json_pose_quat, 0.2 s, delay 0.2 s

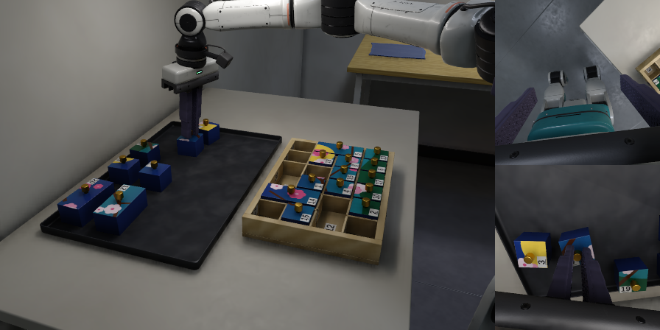R 269 -803 59, 3 -12 -99, 96 27 0, 12. L 301 -53 362, 0 0 -100, 0 -100 0, 128. Base. Camera 698 57 484, -50 -72 -48, -82 57 -1
{"right": {"position": [0.269, -0.803, 0.059], "rotation": [0.049, 0.601, 0.797, -0.037], "gripper": 0.012}, "left": {"position": [0.301, -0.053, 0.362], "rotation": [0.001, 1.000, 0.001, 0.000], "gripper": 0.128}, "base": [0.000, 0.000, 0.000]}

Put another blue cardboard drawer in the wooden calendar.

{"right": {"position": [0.269, -0.803, 0.090], "rotation": [0.048, 0.604, 0.794, -0.037], "gripper": 0.000}}
